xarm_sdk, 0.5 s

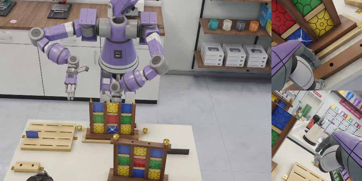R 457 -237 201, 50 0 -87, 87 0 50, 13, tips 21 62 113, 21 91 125, 4 90 126, -10 38 59. L 461 -3 16, 0 0 -100, -100 0 0, 27, tips 15 -26 124, 24 -68 125, 7 -67 125, -10 -42 56. Base. Camera 2001 85 1367, -81 2 -58, -1 100 5
right.set_servo_cartesian([456.9, -237.4, 201.4, 150.2, -0.1, 90.1])
right.set_gripper_position(117)
right.move_thumb(21.4, 62.4, 112.8)
right.move_index(21.2, 90.7, 125.2)
right.move_middle(4.2, 90.5, 125.6)
right.move_ring(-9.8, 37.6, 58.7)
left.set_servo_cartesian([461.3, -3.2, 16.2, -180.0, -0.1, -89.9])
left.set_gripper_position(235)
left.move_thumb(14.8, -25.7, 124.2)
left.move_index(24.0, -67.5, 125.0)
left.move_middle(6.5, -67.1, 125.5)
left.move_ring(-9.8, -42.3, 56.0)
base.move(0.0, 0.0, 0.0)

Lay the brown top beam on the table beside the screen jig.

right.move_thumb(21.4, 62.5, 112.7)
right.move_index(21.2, 90.8, 125.2)
right.move_middle(4.1, 90.7, 125.6)
right.move_ring(-9.9, 37.4, 59.0)
left.set_servo_cartesian([461.5, -3.1, 16.4, -179.9, -0.1, -89.8])
left.set_gripper_position(336)
left.move_thumb(14.8, -21.4, 124.3)
left.move_index(23.9, -72.4, 125.0)
left.move_middle(6.5, -75.0, 125.3)
left.move_ring(-9.8, -40.4, 62.0)
base.move(0.0, 0.1, 0.0)
